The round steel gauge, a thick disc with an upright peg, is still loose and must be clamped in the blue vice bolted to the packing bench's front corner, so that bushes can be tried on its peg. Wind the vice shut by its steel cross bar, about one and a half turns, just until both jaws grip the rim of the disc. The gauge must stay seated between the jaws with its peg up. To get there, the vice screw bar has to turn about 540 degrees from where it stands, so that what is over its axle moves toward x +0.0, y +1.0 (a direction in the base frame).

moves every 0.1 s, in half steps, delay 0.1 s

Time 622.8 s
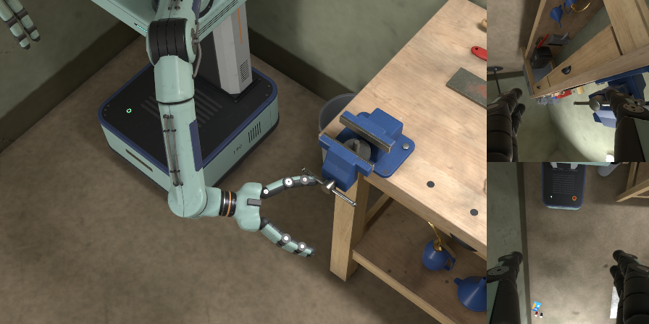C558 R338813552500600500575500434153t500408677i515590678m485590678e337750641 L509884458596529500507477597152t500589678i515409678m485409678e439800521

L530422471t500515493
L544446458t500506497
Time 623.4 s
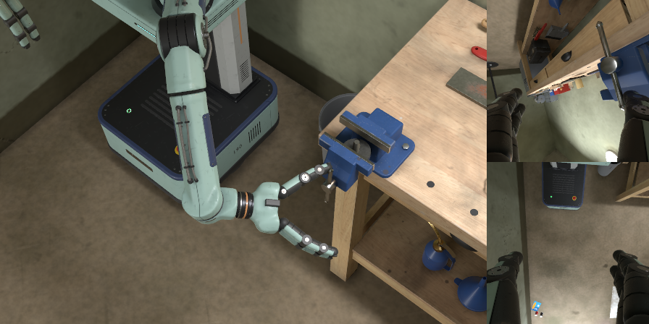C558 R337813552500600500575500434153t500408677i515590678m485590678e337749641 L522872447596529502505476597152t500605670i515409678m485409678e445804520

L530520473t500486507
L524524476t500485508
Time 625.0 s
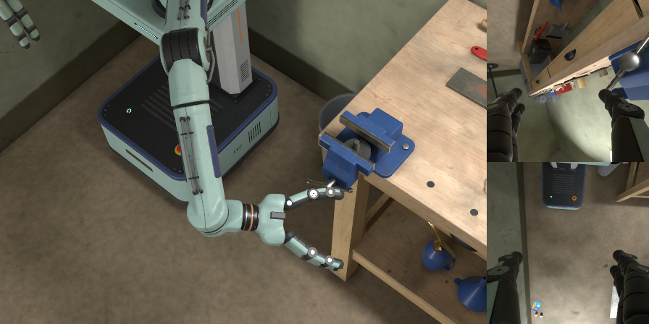C558 R337813552500600500575500433153t500408677i515590678m485590678e337750641 L520873441596528502506475597132t500564684i515409678m485409678e444811518

L412486482t500524494e461506498
L407488487t500524493
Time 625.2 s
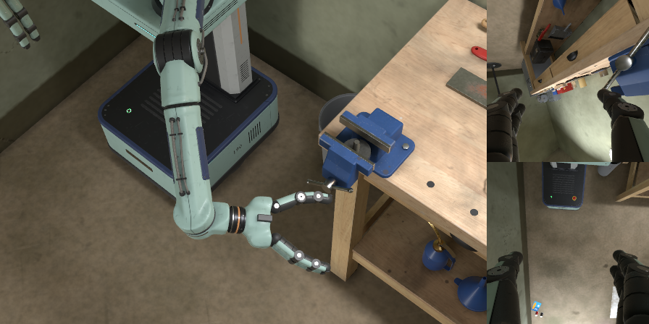C558 R337813552500600500575500433153t500408677i515590678m485590678e337750641 L511872439596529501506476597145t500577682i515409678m485409678e439811517

R500500500 L407490491t500515495
L408490495t500507497
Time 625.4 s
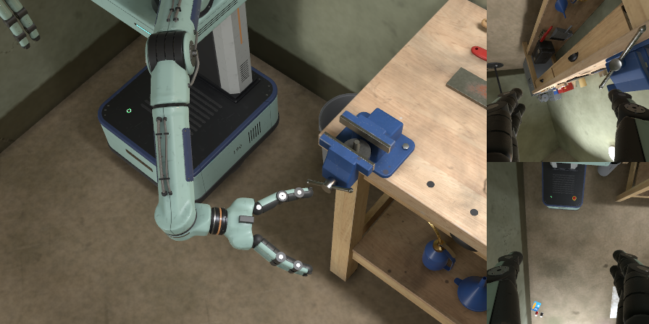C558 R338813552500600500575500434153t500408677i515590678m485590678e337750641 L501871438596529501507476597152t500589678i515409678m485409678e435812518

L415488500
L429490501
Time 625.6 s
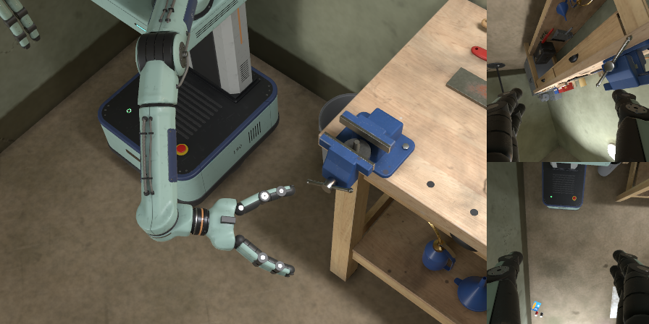C558 R337813552500600500575500434153t500408677i515590678m485590678e337750641 L492869438596529501507476597152t500592677i515409678m485409678e429812518

L456494501
L480498501
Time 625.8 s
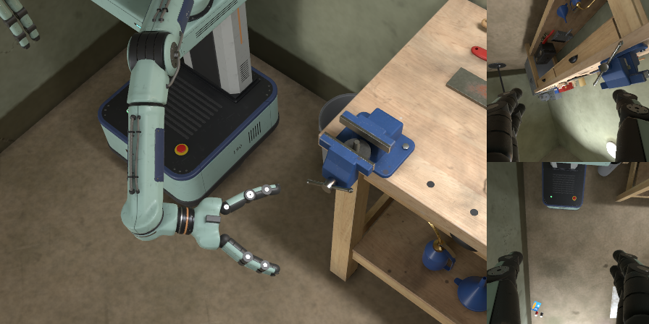C558 R337813552500600500575500434153t500408677i515590678m485590678e337750641 L486869438596529501507476597152t500592677i515409678m485409678e426812519

hold
hold
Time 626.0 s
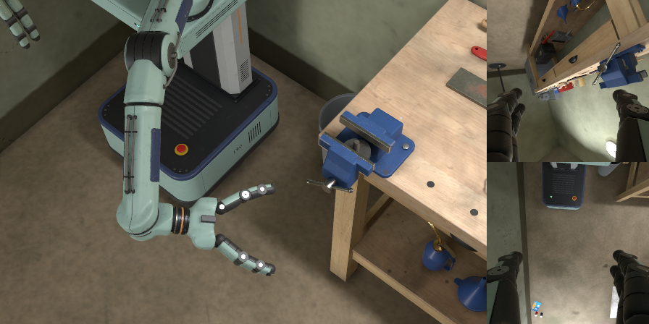C558 R337813552500600500575500434153t500408677i515590678m485590678e337750641 L486869438596529501506476597152t500592677i515409678m485409678e426812519

hold
hold
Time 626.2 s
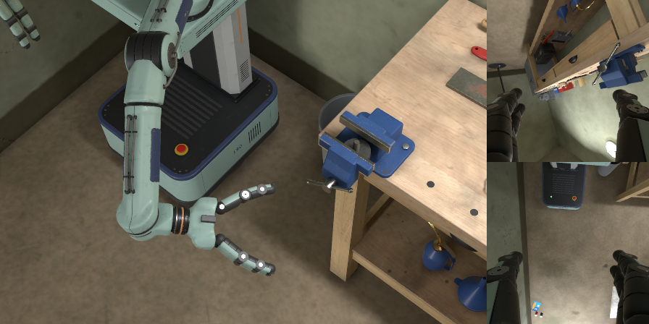C558 R337813552500600500575500434153t500408677i515590678m485590678e337750641 L486869438596529501506476597152t500592677i515409678m485409678e426812519

hold
hold
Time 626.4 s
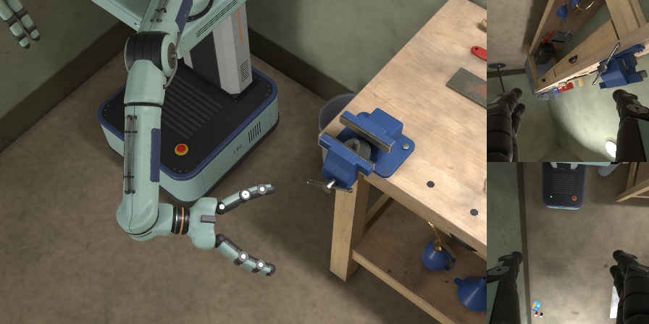C558 R337813552500600500575500434153t500408677i515590678m485590678e337750641 L486869438596529501506476597152t500592677i515409678m485409678e426812519

hold
hold
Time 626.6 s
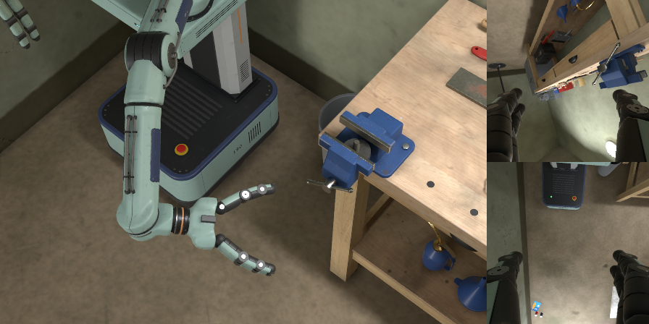C558 R337813552500600500575500434153t500408677i515590678m485590678e337750641 L486869438596529501506476597152t500592677i515409678m485409678e426812519

done
